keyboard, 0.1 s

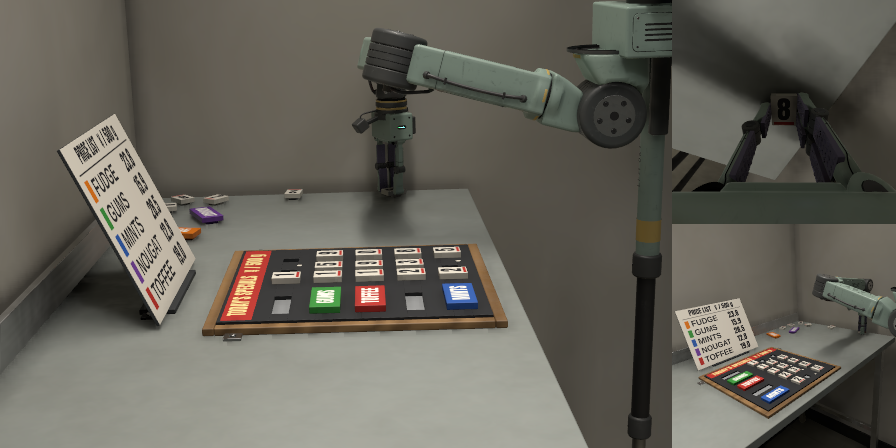R 100 457 2244, 0 100 0, -43 0 90, 31. Base. Camera 485, -1 23 97, 100 4 0

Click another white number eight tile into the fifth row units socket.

> r7 s4 x8
